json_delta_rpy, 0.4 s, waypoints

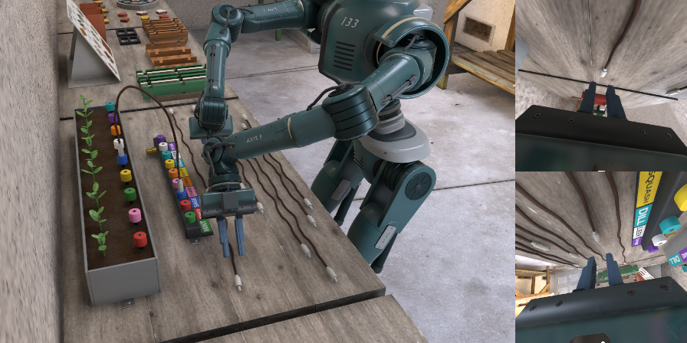R 443 -92 75, -9 -69 -71, 99 -14 1, 19. L 509 381 62, 8 69 -72, -99 10 -1, 19. Base. Camera 729 1196 744, -27 -82 -51, -95 31 0

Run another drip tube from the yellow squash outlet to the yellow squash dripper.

{"right": {"position": {"x": -0.9, "y": 2.1, "z": -31.1}, "rotation": {"roll": -0.5, "pitch": 0.1, "yaw": 0.1}}, "left": {"position": {"x": 0.4, "y": 7.2, "z": -17.7}, "rotation": {"roll": 0.7, "pitch": 0.3, "yaw": -0.5}}, "base": {"forward": 0.0, "left": 0.1, "turn_left": 0.0}}
